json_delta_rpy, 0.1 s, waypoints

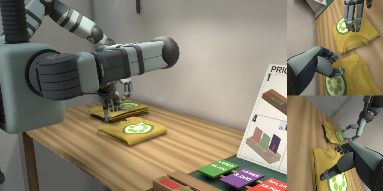R 388 88 81, 10 9 -99, 72 68 14, 81, tips 12 -11 103, 18 88 105, 3 89 105, -11 90 102. L 513 209 107, -12 25 -96, -41 87 27, 32, tips 13 -17 104, 18 -62 105, 3 -61 105, -10 -62 102. Base. Camera -329 -1055 465, 59 77 -23, 79 -62 -5

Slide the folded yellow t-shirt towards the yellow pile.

{"right": {"position": {"x": 12.4, "y": -9.7, "z": 0.3}, "rotation": {"roll": -1.1, "pitch": 1.5, "yaw": -8.9}, "thumb": {"thumb_x": 0.2, "thumb_y": 0.8, "thumb_z": 0.4}, "index": {"index_x": 0.0, "index_y": 1.8, "index_z": -0.2}, "middle": {"middle_x": 0.1, "middle_y": -0.8, "middle_z": 0.0}, "ring": {"ring_x": 0.1, "ring_y": 0.0, "ring_z": 0.0}}, "left": {"position": {"x": -0.3, "y": 12.6, "z": 6.7}, "rotation": {"roll": -1.4, "pitch": -1.0, "yaw": 7.6}, "grip": 0.42, "thumb": {"thumb_x": -0.1, "thumb_y": 0.2, "thumb_z": 0.0}, "index": {"index_x": -0.3, "index_y": -0.9, "index_z": 0.5}, "middle": {"middle_x": 0.3, "middle_y": -0.6, "middle_z": 0.5}, "ring": {"ring_x": 0.1, "ring_y": 0.5, "ring_z": 0.0}}, "base": {"forward": 0.3, "left": 0.2, "turn_left": 0.1}}
